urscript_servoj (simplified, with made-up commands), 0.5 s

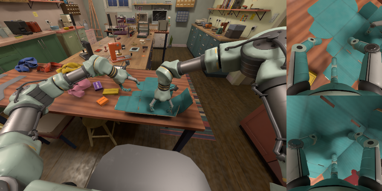R joints 114 9 -127 92 -83 70 45, 499 -35 17, -1 0 -100, -100 -6 1, 80, tips 0 -48 147, 42 24 146, -41 24 146. L joints 78 48 -70 99 -113 69 -75, 608 155 95, 43 -55 -72, -36 -83 42, 74, tips 0 47 147, 39 -22 147, -38 -22 147. Torso joints 287. Base. Camera 104 13 468, 73 10 -68, 14 -99 0
right: servoj([1.9883, 0.1651, -2.2099, 1.6074, -1.4441, 1.2263, 0.7814])
right: rq_move(112)
right: set_thumb([0.000, -0.048, 0.147])
right: set_index([0.042, 0.024, 0.146])
right: set_middle([-0.041, 0.024, 0.146])
left: servoj([1.3698, 0.8331, -1.2194, 1.7200, -1.9635, 1.1984, -1.3093])
left: rq_move(122)
left: set_thumb([0.000, 0.047, 0.147])
left: set_index([0.039, -0.022, 0.147])
left: set_middle([-0.038, -0.022, 0.147])
set_torso([0.287])
set_base([0.000, 0.000, 0.0000])

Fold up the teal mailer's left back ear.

right: servoj([1.9627, 0.1609, -2.2232, 1.6141, -1.4641, 1.1938, 0.8112])
right: rq_move(107)
right: set_index([0.039, 0.026, 0.148])
right: set_middle([-0.046, 0.023, 0.148])
left: servoj([1.3065, 0.8465, -1.1882, 1.6206, -1.7721, 1.1279, -1.7133])
left: rq_move(127)
left: set_thumb([0.000, 0.044, 0.146])
left: set_index([0.038, -0.022, 0.147])
set_base([0.000, 0.000, -0.0001])
